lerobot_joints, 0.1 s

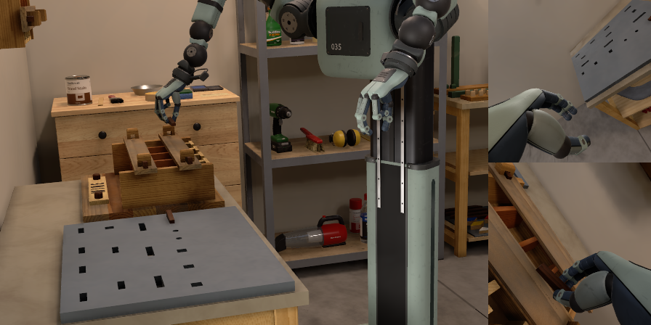R joints 168 49 -45 124 -2 19 -43, 355 -487 191, -1 0 -100, 92 -39 -1, 8, tips 14 28 105, 20 48 106, 5 48 106, -9 36 47. L joints 152 22 -25 119 -19 1 -40, 473 347 270, 0 0 -100, -98 19 0, 35, tips 13 -16 104, 20 -63 105, 5 -63 105, -8 -34 55. Torso joints 831. Base. Camera 1602 1198 540, -66 -72 -23, -73 68 -5
{"right_j1.pos": 168.1, "right_j2.pos": 49.4, "right_j3.pos": -45.0, "right_j4.pos": 124.1, "right_j5.pos": -1.7, "right_j6.pos": 18.8, "right_j7.pos": -43.2, "right_grip.pos": 10, "right_thumb_x.pos": 13.5, "right_thumb_y.pos": 27.6, "right_thumb_z.pos": 104.5, "right_index_x.pos": 19.9, "right_index_y.pos": 48.4, "right_index_z.pos": 105.7, "right_middle_x.pos": 5.4, "right_middle_y.pos": 48.2, "right_middle_z.pos": 105.5, "right_ring_x.pos": -8.8, "right_ring_y.pos": 36.1, "right_ring_z.pos": 46.7, "left_j1.pos": 152.0, "left_j2.pos": 22.1, "left_j3.pos": -24.9, "left_j4.pos": 118.8, "left_j5.pos": -19.1, "left_j6.pos": 1.4, "left_j7.pos": -40.2, "left_grip.pos": 43, "left_thumb_x.pos": 12.8, "left_thumb_y.pos": -15.8, "left_thumb_z.pos": 104.1, "left_index_x.pos": 19.8, "left_index_y.pos": -62.6, "left_index_z.pos": 105.3, "left_middle_x.pos": 5.2, "left_middle_y.pos": -63.3, "left_middle_z.pos": 105.4, "left_ring_x.pos": -8.2, "left_ring_y.pos": -33.9, "left_ring_z.pos": 55.0, "t1.pos": 831.4, "forward.pos": 0.0, "left.pos": 0.0, "turn_left.pos": 0.0}

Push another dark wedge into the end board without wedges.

{"right_j1.pos": 163.8, "right_j2.pos": 47.3, "right_j3.pos": -57.0, "right_j4.pos": 116.8, "right_j5.pos": -18.7, "right_j6.pos": 9.8, "right_j7.pos": -49.2, "right_grip.pos": 0, "right_thumb_x.pos": 14.5, "right_thumb_y.pos": 35.3, "right_thumb_z.pos": 102.5, "right_index_x.pos": 19.1, "right_index_y.pos": 43.5, "right_index_z.pos": 103.9, "right_middle_x.pos": 5.2, "right_middle_y.pos": 44.8, "right_middle_z.pos": 104.2, "right_ring_x.pos": -8.8, "right_ring_y.pos": 36.0, "right_ring_z.pos": 46.9, "left_j1.pos": 152.3, "left_j2.pos": 22.0, "left_j3.pos": -25.0, "left_j4.pos": 119.0, "left_j5.pos": -19.1, "left_j6.pos": 1.4, "left_j7.pos": -40.2, "left_grip.pos": 43, "left_thumb_x.pos": 12.9, "left_thumb_y.pos": -15.8, "left_thumb_z.pos": 104.1, "left_index_x.pos": 19.8, "left_index_y.pos": -62.2, "left_index_z.pos": 105.3, "left_middle_x.pos": 5.2, "left_middle_y.pos": -62.7, "left_middle_z.pos": 105.4, "left_ring_x.pos": -8.3, "left_ring_y.pos": -33.9, "left_ring_z.pos": 55.1, "t1.pos": 831.0, "forward.pos": 0.2, "left.pos": 0.0, "turn_left.pos": 0.0}
